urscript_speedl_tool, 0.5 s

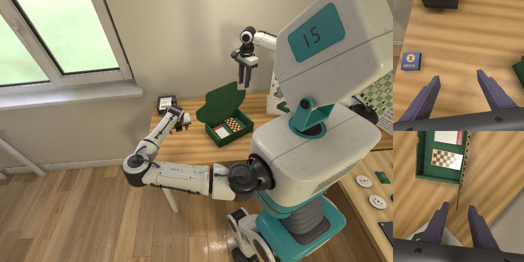R 203 654 930, 1 100 -2, -48 2 88, 40. L -171 778 725, -12 88 45, 96 -1 27, 75. Base. Camera 1648, -7 74 67, 100 9 0

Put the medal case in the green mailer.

speedl(in_tool([0.000, 0.000, 0.000, 0.00, 0.00, 0.00]), a=5) # right
rq_move(176) # right
speedl(in_tool([0.064, -0.223, 0.040, -0.09, 0.10, 0.18]), a=5) # left
rq_move(96) # left
set_base([0.000, 0.000, 0.000])
